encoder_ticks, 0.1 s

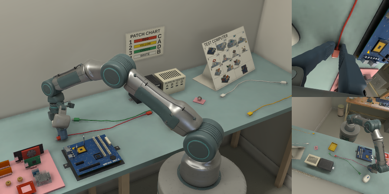R joints -46 56 67 8 69 -62, 456 489 841, -24 -6 -97, -94 -25 24, 16. Torso joints 137. Base. Camera -842 513 1909, 79 -25 -56, -29 -96 2
1524,2688,2807,2139,2833,1340,16,137,0,0,2048

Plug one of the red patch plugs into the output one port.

1523,2672,2802,2137,2854,1343,0,137,0,0,2048
